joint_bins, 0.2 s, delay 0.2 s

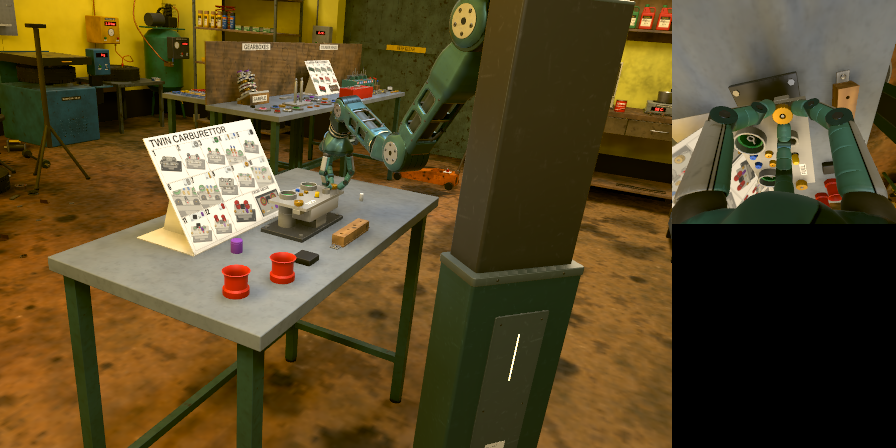R joints -12 27 84 -8 -71 -169, 585 89 111, 0 0 -100, -100 -1 0, 23, tips 0 -21 152, 16 9 153, -17 10 153. Torso joints 816. Base. Camera -829 619 545, 87 -34 -35, -34 -94 7

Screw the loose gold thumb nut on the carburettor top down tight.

120 143 101 87 94 213 10 128 132 127 125 126 126 131 126 126 128 128 128 128
